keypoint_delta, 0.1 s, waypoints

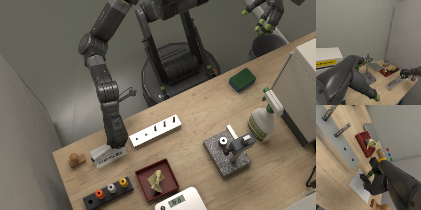R -208 1237 410, -32 91 -25, 55 -4 -84, 4, tips 15 34 124, 16 61 125, 7 45 63, -10 42 56, -22 42 51. L 275 930 730, -66 62 -42, -22 38 90, 96, tips 15 12 123, 21 -106 124, 4 -106 125, -13 -107 122, -28 -104 102. Camera 1284, -4 91 42, 100 4 0

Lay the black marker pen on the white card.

R500510500503499495498499503t502515495i503486495m500499500r500500500l500500500 L499500500501500500501500500
